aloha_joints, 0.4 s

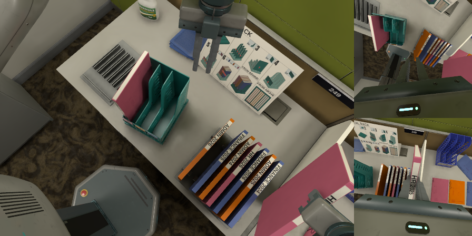R joints 109 64 -95 111 -95 78 41, 643 -373 557, 44 6 -89, 14 -99 0, 18. L joints 106 18 -91 71 -61 97 -84, 645 42 590, -22 -17 -96, 64 -77 -1, 22. Torso joints 905. Camera 413 -141 1139, 17 21 -96, 77 -63 0
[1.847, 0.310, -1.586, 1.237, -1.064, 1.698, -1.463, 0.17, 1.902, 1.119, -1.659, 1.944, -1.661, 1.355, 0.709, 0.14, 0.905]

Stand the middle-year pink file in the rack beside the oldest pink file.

[1.874, 0.134, -1.549, 0.915, -1.008, 1.777, -1.477, 0.17, 1.887, 1.126, -1.613, 2.142, -1.735, 1.183, 0.763, 0.00, 0.904]
